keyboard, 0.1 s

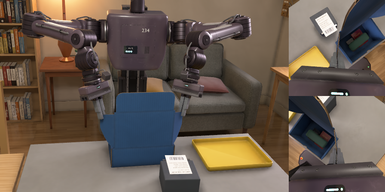R -136 514 1041, 27 94 -20, -62 0 -79, 2. L 167 514 1095, -18 94 -29, -85 0 52, 2. Base. Camera 1493, 2 38 92, 100 -4 0

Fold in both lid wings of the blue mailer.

R> d5 w5 e6 x2 L> a7 w3 q6 x2
